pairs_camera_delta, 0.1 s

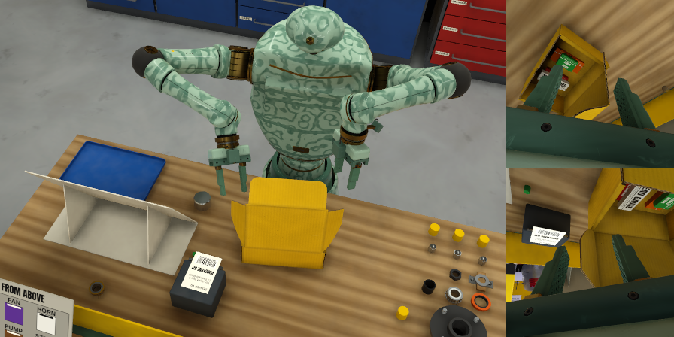R -55 59 1543, 12 99 8, 93 -14 35, 53. L 246 21 1449, -6 80 60, 36 58 -73, 63. Base. Camera 1359, 1 -67 -75

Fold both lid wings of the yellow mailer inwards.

R: position x=-6 y=+0 z=-6 rotation rx=+1.2 ry=-2.7 rz=-1.6 grip=+2 | L: position x=+20 y=+8 z=+15 rotation rx=-3.8 ry=-7.1 rz=-2.8 grip=-1 | base forward=+0 left=+0 turn_left=+0.0
